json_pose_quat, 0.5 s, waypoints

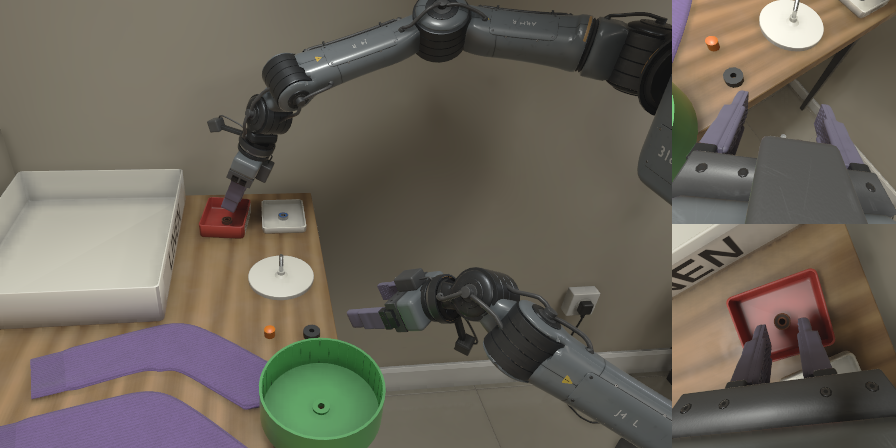R 721 -421 60, 36 -13 -93, -32 -95 0, 31. L 510 -83 56, 55 -62 -57, -75 -67 0, 75. Base. Camera 716 547 649, -18 -81 -56, -98 18 5
{"right": {"position": [0.721, -0.421, 0.060], "rotation": [0.034, 0.968, -0.160, 0.190], "gripper": 0.031}, "left": {"position": [0.510, -0.083, 0.056], "rotation": [0.192, 0.809, -0.361, 0.423], "gripper": 0.075}, "base": [0.000, 0.000, 0.000]}

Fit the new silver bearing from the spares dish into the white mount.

{"right": {"position": [0.627, -0.430, 0.069], "rotation": [-0.001, 0.991, -0.134, 0.010]}, "left": {"position": [0.510, -0.083, 0.057], "gripper": 0.074}}
